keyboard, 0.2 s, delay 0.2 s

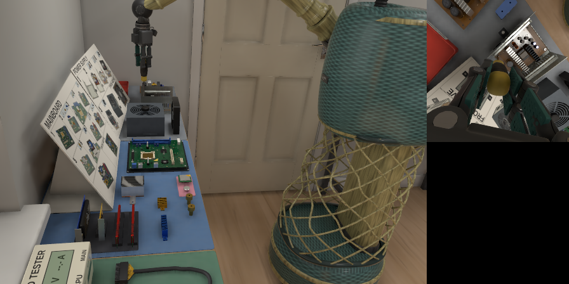R -284 435 1600, 0 100 0, 64 0 -77, 28. Base. Camera 638, 3 45 89, 100 -7 0

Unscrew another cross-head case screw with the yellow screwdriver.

> a1 f1 w1 q22 x28
